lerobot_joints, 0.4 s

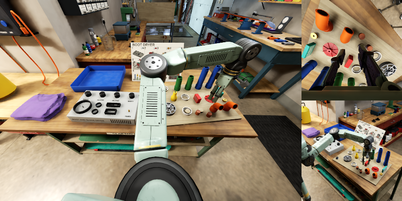R joints -15 109 85 87 71 95 59, 695 -281 129, 0 0 -100, -73 68 0, 38. Torso joints 607. Base. Camera 236 13 518, 69 11 -72, 16 -99 0
{"j1.pos": -14.9, "j2.pos": 109.3, "j3.pos": 85.0, "j4.pos": 86.9, "j5.pos": 70.9, "j6.pos": 95.4, "j7.pos": 59.1, "grip.pos": 31, "t1.pos": 607.4, "forward.pos": 0.0, "left.pos": 0.0, "turn_left.pos": 0.0}

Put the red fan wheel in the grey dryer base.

{"j1.pos": -14.8, "j2.pos": 109.3, "j3.pos": 85.1, "j4.pos": 86.8, "j5.pos": 71.0, "j6.pos": 95.4, "j7.pos": 59.1, "grip.pos": 31, "t1.pos": 607.4, "forward.pos": 12.0, "left.pos": -29.0, "turn_left.pos": 1.5}
